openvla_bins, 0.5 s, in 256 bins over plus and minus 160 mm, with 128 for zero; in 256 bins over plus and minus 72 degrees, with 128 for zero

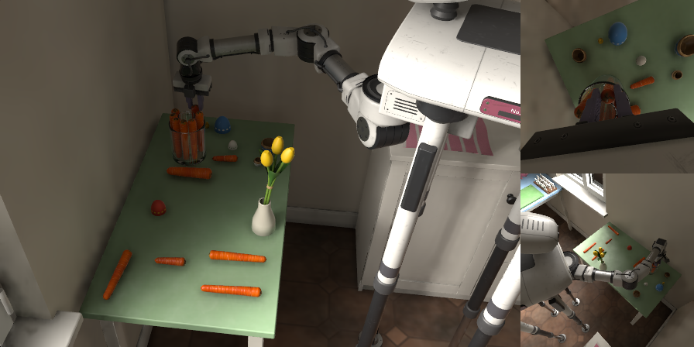R -209 -221 1713, 0 60 80, 98 16 -12, 24. Base. Camera 1161, 3 -75 -67

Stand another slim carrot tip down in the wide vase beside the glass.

128 131 130 128 127 128 91 128 128 128
